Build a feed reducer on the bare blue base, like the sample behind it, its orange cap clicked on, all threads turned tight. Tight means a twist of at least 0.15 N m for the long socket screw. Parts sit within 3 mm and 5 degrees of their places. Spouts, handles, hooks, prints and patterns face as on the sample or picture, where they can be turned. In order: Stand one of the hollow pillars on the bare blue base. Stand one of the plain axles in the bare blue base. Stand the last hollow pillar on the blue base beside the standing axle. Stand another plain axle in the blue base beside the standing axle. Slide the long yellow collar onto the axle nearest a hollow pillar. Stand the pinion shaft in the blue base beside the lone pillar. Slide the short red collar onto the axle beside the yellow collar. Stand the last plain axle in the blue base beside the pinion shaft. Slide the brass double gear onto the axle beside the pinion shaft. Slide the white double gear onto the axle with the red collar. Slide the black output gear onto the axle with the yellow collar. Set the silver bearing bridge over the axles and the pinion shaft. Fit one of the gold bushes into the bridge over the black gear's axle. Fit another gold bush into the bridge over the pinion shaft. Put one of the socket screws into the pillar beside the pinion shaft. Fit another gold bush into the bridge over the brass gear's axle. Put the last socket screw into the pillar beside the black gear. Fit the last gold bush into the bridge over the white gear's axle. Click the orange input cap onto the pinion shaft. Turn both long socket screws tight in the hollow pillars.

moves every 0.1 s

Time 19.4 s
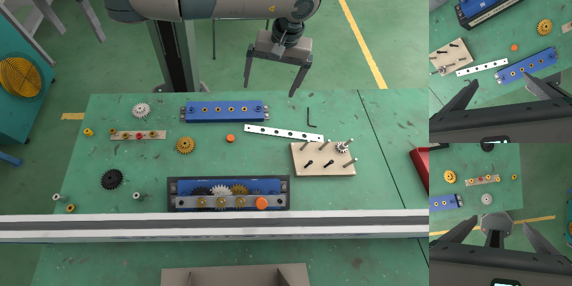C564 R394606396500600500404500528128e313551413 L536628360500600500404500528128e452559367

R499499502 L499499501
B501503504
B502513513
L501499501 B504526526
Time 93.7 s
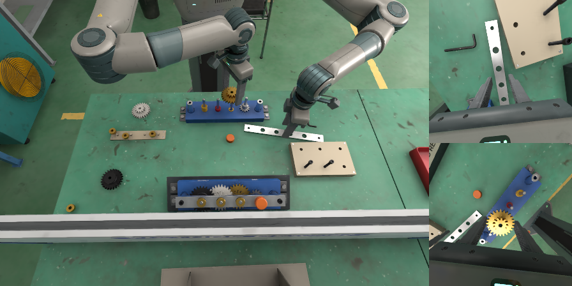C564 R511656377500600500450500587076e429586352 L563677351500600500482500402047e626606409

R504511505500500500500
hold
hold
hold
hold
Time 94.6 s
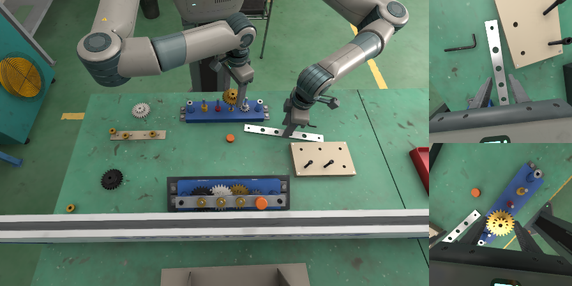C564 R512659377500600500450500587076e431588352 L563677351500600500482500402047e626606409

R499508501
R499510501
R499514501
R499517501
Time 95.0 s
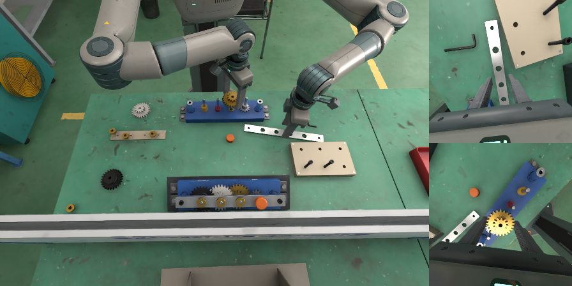C564 R512663377500600500450500587076e431591353 L563677351500600500482500402047e626606409

R499520501
R499521501
R499521501
R499520501
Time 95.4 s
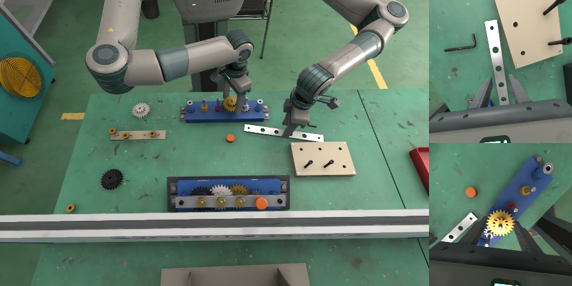C564 R512670377500600500450500587076e431596353 L563677351500600500482500402047e626606409

R499517501
R499513501
R499510501
R499508501
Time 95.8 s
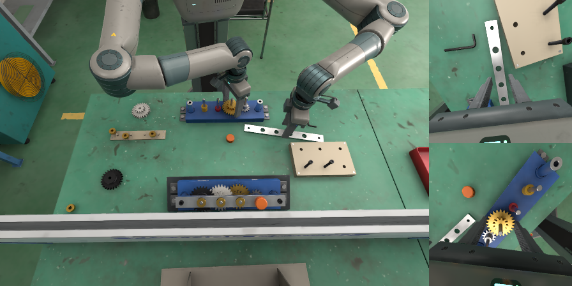C564 R512676377500600500450500587076e431600353 L563677351500600500482500402047e626606409

hold
hold
hold
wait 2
R499500501500500500516
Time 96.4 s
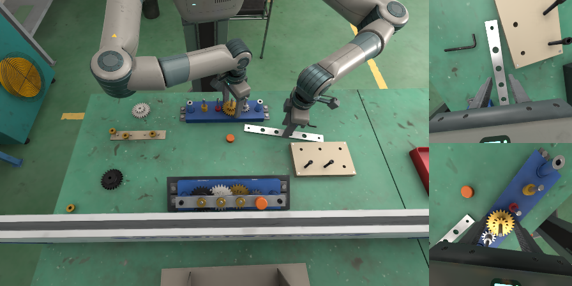C564 R512677377500600500450500587076e431601354 L563677351500600500482500402047e626606409

hold
hold
hold
R498494501
R498484501
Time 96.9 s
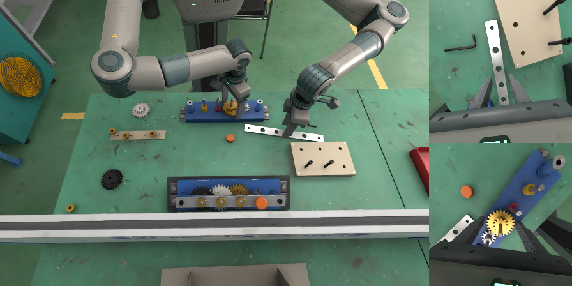C564 R511677378500600500450500587092e431601354 L563677351500600500482500402047e626606409

R490472501500499499500
R477464503501499498500
R461464504502498497500
R446471505502498496500
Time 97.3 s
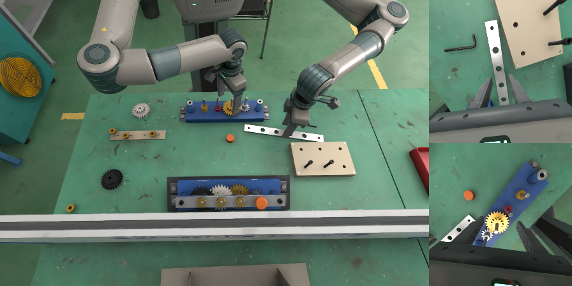C564 R506667378501600500449500586092e424595353 L563677351500600500482500402047e626606409

R436481505502498496500e424487512
R431489505502499496500
R429495505502499497500
R429498506503498497500
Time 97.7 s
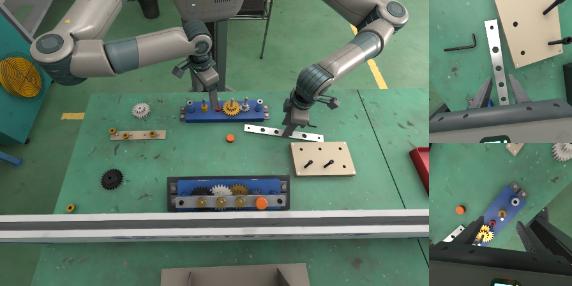C564 R485662379506600502447501585092e398592358 L562677351500600500482500402047e626606409

R429500507503498497500
R429501506503498497500e420498546
R429501506
R429501506502498498500
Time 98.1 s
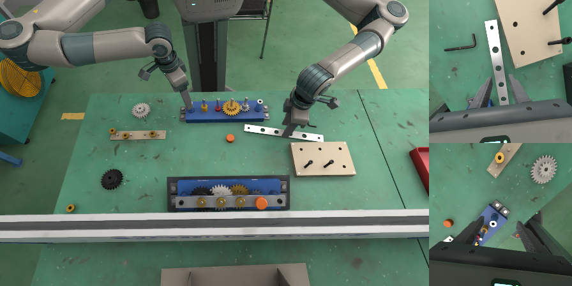C564 R464663380510599505446501584092e370591371 L562677351500600500482500402047e626606409

R430502506502498497500
R430502506503498497500
R430504506502499497500
R430508506502499497500
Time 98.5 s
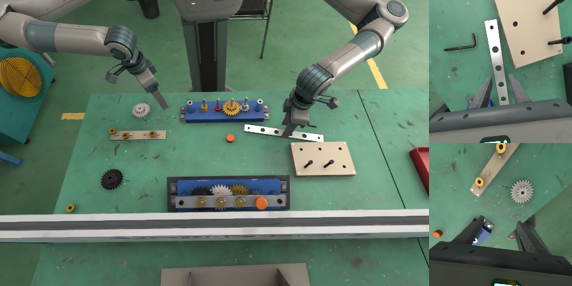C564 R441663381513599508444500583092e346591394 L562677351500600500482500402047e626606409

R436513506502498497500
R446519505502498498500
R462522504
R477522502501499499500
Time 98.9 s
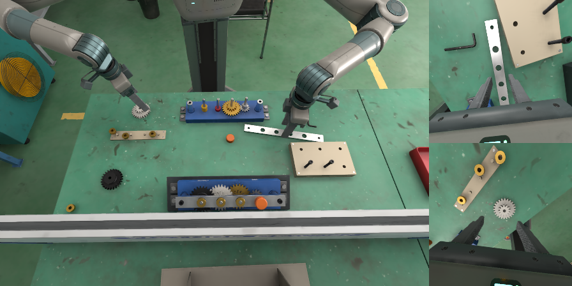C564 R419669382517598511442501582092e334590414 L562677351500600500482500402047e626606409

R490517501
hold
hold
R500500501
